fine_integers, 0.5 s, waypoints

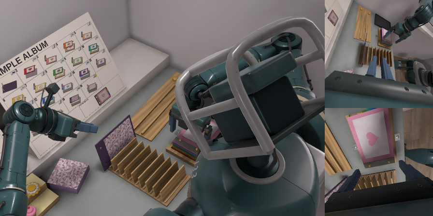R 346 -212 94, 1 1 -100, -99 -11 -1, 110. L 499 35 220, -26 -75 -61, -93 4 35, 14. Base. Camera -147 456 1037, 48 -53 -70, -74 -67 0
34593,-21231,9447,-23335,20850,-62,11000,49946,3492,22003,16922,-14923,4206,1352,0,0,0

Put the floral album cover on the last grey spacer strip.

34550,-21255,10277,-23396,20832,-87,11000,49943,3493,21973,16936,-14898,4188,1352,-47,97,-82
